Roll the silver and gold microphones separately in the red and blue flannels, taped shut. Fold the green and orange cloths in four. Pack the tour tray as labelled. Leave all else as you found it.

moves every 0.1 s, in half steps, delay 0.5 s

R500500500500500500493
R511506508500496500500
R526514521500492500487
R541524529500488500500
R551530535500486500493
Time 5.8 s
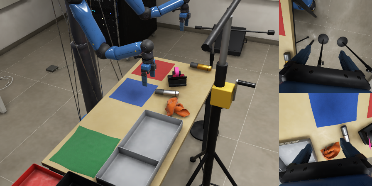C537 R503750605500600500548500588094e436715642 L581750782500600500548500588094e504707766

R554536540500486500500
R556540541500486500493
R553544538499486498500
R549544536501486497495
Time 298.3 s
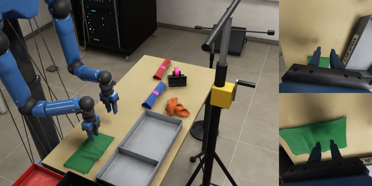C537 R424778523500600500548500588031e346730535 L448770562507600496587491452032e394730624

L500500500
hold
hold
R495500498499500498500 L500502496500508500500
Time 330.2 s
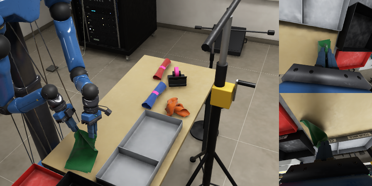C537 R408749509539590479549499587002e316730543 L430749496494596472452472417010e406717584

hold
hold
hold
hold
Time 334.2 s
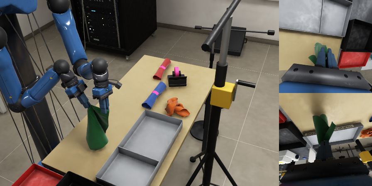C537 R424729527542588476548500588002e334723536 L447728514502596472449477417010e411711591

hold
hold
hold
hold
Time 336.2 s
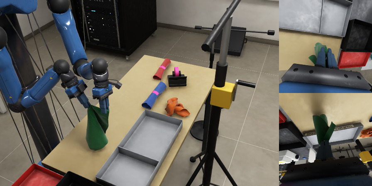C537 R424729527542588476548500588002e334723536 L447728514502596472449477417010e411711591

R467496443 L465498444
R464498442 L464498442
R465498444 L465498444499500503500
R469502451 L469500451
R473504460 L473502460501500502500
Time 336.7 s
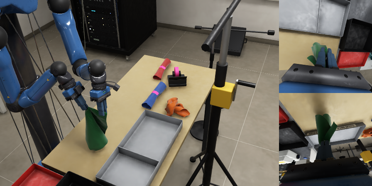C537 R421728521542588477548500588002e332723537 L443728509501596472449477417010e410710588

R478506471499500503500 L478504471501500502500
R485508483 L485508483500500504500
R493518499502500504500 L493518499500500504500
R500532513 L500530513501500506500
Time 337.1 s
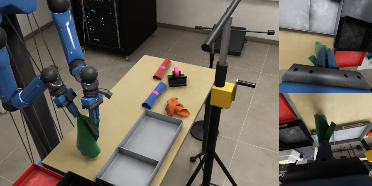C537 R413728508542588477548500588002e326723539 L435728496501596472450476417010e408705581

R503544523502500504500 L504544525500500509500
R505550531503500505500 L506552530498500510500
R509552536503500505500 L509554536497500508500
R511552539503500505500 L511554539497500508500
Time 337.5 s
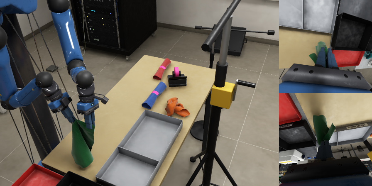C537 R409730503541588477548500588002e324722541 L431729490498596473450476417010e407702576

R513556543504500504500 L513556543497500508500
R517558547505500506500 L517558547497500508500
R518558549504498507500 L519558551497498508500
R519552546504498507500 L519554546497496508500
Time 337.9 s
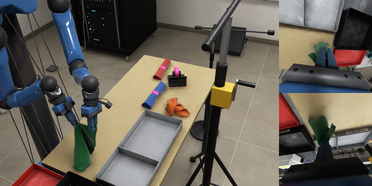C537 R410740508538590478548501587002e319722542 L432740496492596473452472417010e408706581

R513532529504500503500 L512532528
L503508510501498502500
R498500501
L499500498
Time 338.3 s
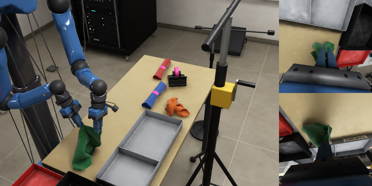C537 R413753518533592481549501587002e317721539 L436753506486595471454468417010e408712591

hold
hold
hold
hold
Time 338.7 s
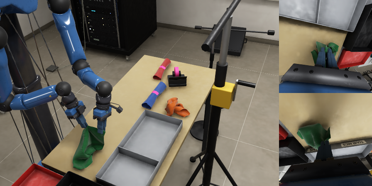C537 R415759523531593482548500588002e319722537 L438758511484594470457466417010e407714597

hold
hold
hold
hold
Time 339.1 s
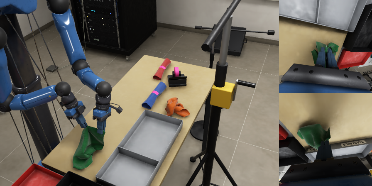C537 R415759523532593482548500588002e319722537 L438758511484594470457466417010e407714597

hold
hold
hold
R509526522502500504500 L510526524498498505500
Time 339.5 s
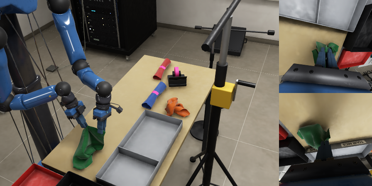C537 R415759523532593482548500588002e319722537 L438758511484594470457466417010e407714597

R521552546503500505500 L519552546499496512500
R526562556503498505500 L524564557498494514500
R527562558504500504500 L527562558499492512500
R526558556504500504500 L526558556499492512500
R525554555504498504500 L524554553499492512500
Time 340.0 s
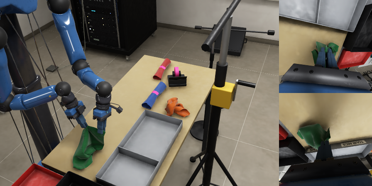C537 R415759524531593483548500587002e319722537 L438759511484594470457465417010e407714597

R523548551504498504500 L525548550498492510500
R523542546503500505500 L524542548498492510500
R522538545503500505500 L522536545500492509500
R522534545504500504500 L523532542499494507500
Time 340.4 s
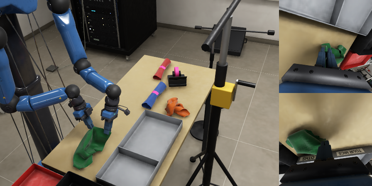C537 R421773536527595484549500587002e325723535 L443773524476592468465461415010e408717604

R522526543 L522526540501496506500
R522518538502500504500 L520518539503496505500
R516512532 L516512532502496504500
R513508525 L513508525
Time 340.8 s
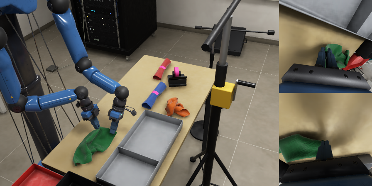C537 R427784547523596486548501588002e334723536 L449783535470589465474457414010e409718610

R507504514503498501500 L509504513503500501500
hold
L500500500
hold
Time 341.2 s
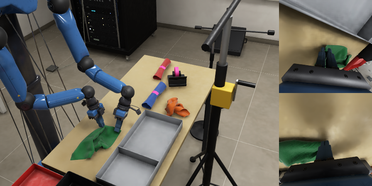C537 R431789555521597488548500587002e343723539 L453788543467588464479456413010e412718612

hold
hold
R500500500500502500510 L500498500500500500510
R500500500500502500507
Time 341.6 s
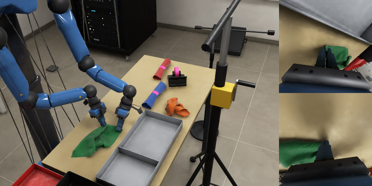C537 R433790559520597489548500588002e346723540 L455790546467588465480457412010e413718612

hold
L500500500500500500492
hold
hold
hold
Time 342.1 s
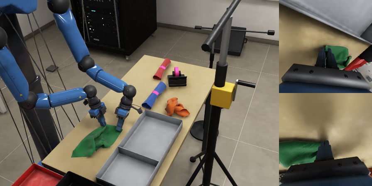C537 R433790559520597489548500588002e346723540 L455790546467588465480457412010e413718613

hold
hold
hold
hold
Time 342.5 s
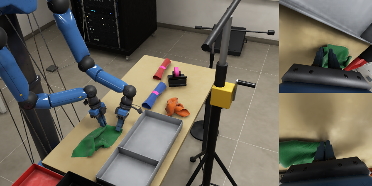C537 R433790559520597489549500587008e346723540 L455790546467588465480457412020e413718613

L500500500500500500496
L500500500500500500509
hold
hold
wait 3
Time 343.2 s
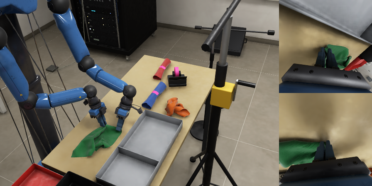C537 R433790559520597489549500587008e346723540 L455790546467588465480457412011e413718612

hold
hold
hold
hold
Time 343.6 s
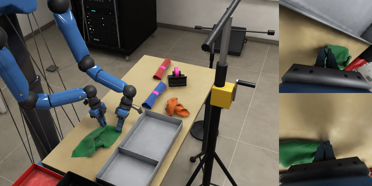C537 R433790559520597489549500587008e346723540 L455790546467588465480457412012e413718612

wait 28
R500498500500500500508 L500498500500500500508
hold
hold
hold
hold
hold
R500500500500500500508 L498500501500500500510
hold
hold
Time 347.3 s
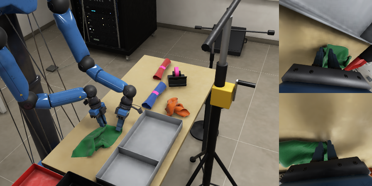C537 R433790559520597489549500587016e346723540 L455790546467588465480457412020e413718612

L500498500
R499492503500500500503 L503492501
R497482504 L505484506
R497472504500498500503 L508474512500500500503
R497462504 L512464514
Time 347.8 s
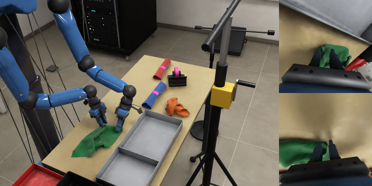C537 R433790558520597489549500587024e346723540 L455790546467588465480457412030e413718613

R496456497500502500500 L512458514502498499500
R491454487500504500500 L507458514505494497500
R485450474501506502503 L506460517509490496500
R478446460504510503500 L506458517515486495500
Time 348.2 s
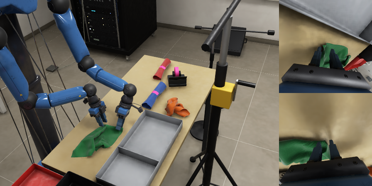C537 R433788559520597489548500588030e346723540 L456787547467588465480457412030e412718613

R475446450504514503500 L506458517519482493500
R471450443504516503500 L504460516521478492500
R471456443505518502503 L503466514521476492503
R474468448505518502500 L502472513519478493500
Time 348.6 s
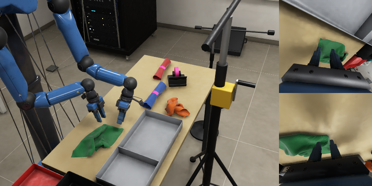C537 R432779558520597489549500587030e344723539 L458779550469589466481459411033e411719615

R479478454504518503500 L498478510515478495500
R482488460504520503500 L496484506511476495500
R483492462503522501500 L496486504509476496500
R486494462503526501500 L494488505509474496500
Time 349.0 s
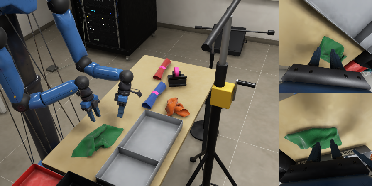C537 R425766546517598491559497581036e339723537 L460769554479595476495474404033e408720616

R487494460504528500500 L492488506507472496500
R487494460504530500500 L489490505507470496500
R487494462504534500500 L489490505507468496500
R489494461504536500500 L489490505507466496500
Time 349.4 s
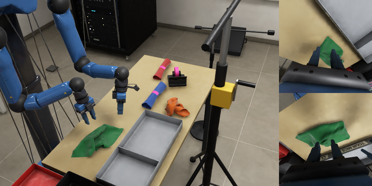C537 R421762536514599492570495571036e335723536 L459765556487598483512484402036e406720616

R490496462504536500500 L489490505507466496500
R491496464504536500500 L489490505507468496500
R492496466504536500500 L489492505505468497500
R493496468504536500500 L489494505505468497500
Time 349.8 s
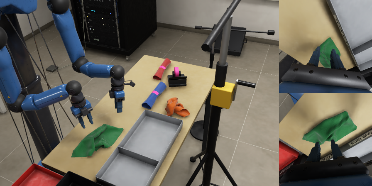C537 R418760527513599493584493553036e333723537 L457762557494599487533489406036e403721617

R494496470504534500500 L487494506505470497500
R495498471504532500500 L489494505504472496500
R495498476502528499500 L491496504503474496500
R496498479502524499500 L491496504504476498500
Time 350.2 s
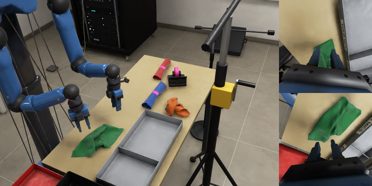C537 R415759519511599494596491527036e334723537 L455760559500600491556493417036e400722618

R498498483502522499500 L493498504502480499500
R498498487502518499500 L495498503501484497500
R499500494502512499500 L495498503501490497500
R501500497 L496500502500496500500
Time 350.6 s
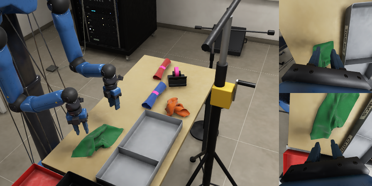C537 R414759513510599495599491504036e335723537 L453759560504600494571493430036e398722619

L500500500
hold
hold
R503504501500504500503 L491506500500500500504
